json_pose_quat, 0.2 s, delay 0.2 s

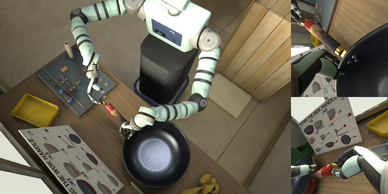R 636 -57 153, 12 94 -33, 87 -26 -43, 16, tips 13 25 104, 17 54 106, 3 54 105. L 701 138 82, 46 28 -84, -11 96 26, 0, tips 12 -34 103, 18 -43 105, 3 -44 104. Base. Camera 905 305 1070, -39 -20 -90, -55 83 6
{"right": {"position": [0.636, -0.057, 0.153], "rotation": [0.474, -0.721, -0.383, -0.332], "gripper": 0.016, "thumb": [0.013, 0.025, 0.104], "index": [0.017, 0.054, 0.106], "middle": [0.003, 0.054, 0.105]}, "left": {"position": [0.701, 0.138, 0.082], "rotation": [0.246, -0.023, 0.959, 0.140], "gripper": 0.000, "thumb": [0.012, -0.034, 0.103], "index": [0.018, -0.043, 0.105], "middle": [0.003, -0.044, 0.104]}, "base": [0.000, 0.000, 0.000]}

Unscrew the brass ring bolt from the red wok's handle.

{"right": {"position": [0.637, -0.078, 0.158], "rotation": [0.654, -0.736, -0.117, -0.126], "thumb": [0.013, 0.025, 0.105], "middle": [0.003, 0.053, 0.105]}, "left": {"position": [0.701, 0.139, 0.084], "thumb": [0.020, -0.075, 0.071], "index": [0.015, -0.015, 0.085], "middle": [0.005, -0.026, 0.091]}}
